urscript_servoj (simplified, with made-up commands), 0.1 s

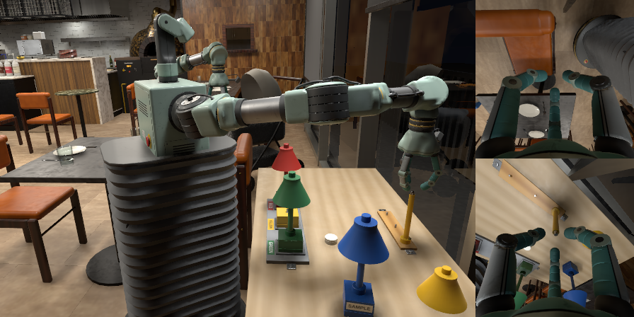R joints 109 58 -114 60 -111 107 -102, 529 -546 189, 0 1 -100, -39 -92 -1, 36, tips 0 -26 146, 23 13 146, -22 13 146. L joints 128 73 -103 120 -117 132 -91, 354 378 289, 0 0 -100, -2 -100 0, 29, tips 0 23 146, 20 -11 146, -19 -11 146. Torso joints 325. Base. Camera -249 -1108 559, 40 86 -32, 90 -43 -3
right: servoj([1.9103, 1.0210, -1.9971, 1.0465, -1.9402, 1.8640, -1.7831])
right: rq_move(190)
right: set_thumb([0.000, -0.026, 0.146])
right: set_index([0.023, 0.013, 0.146])
right: set_middle([-0.022, 0.013, 0.146])
left: servoj([2.2312, 1.2761, -1.7995, 2.0894, -2.0447, 2.2987, -1.5943])
left: rq_move(203)
left: set_thumb([0.000, 0.023, 0.146])
left: set_index([0.020, -0.011, 0.146])
left: set_middle([-0.019, -0.011, 0.146])
set_torso([0.325])
set_base([0.000, 0.000, 0.0000])

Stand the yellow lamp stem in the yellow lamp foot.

right: servoj([1.8580, 1.0238, -1.9840, 1.0438, -1.9304, 1.8130, -1.7613])
right: rq_move(191)
right: set_thumb([0.000, -0.025, 0.146])
right: set_index([0.022, 0.013, 0.146])
right: set_middle([-0.023, 0.014, 0.146])
set_base([0.000, 0.000, -0.0001])
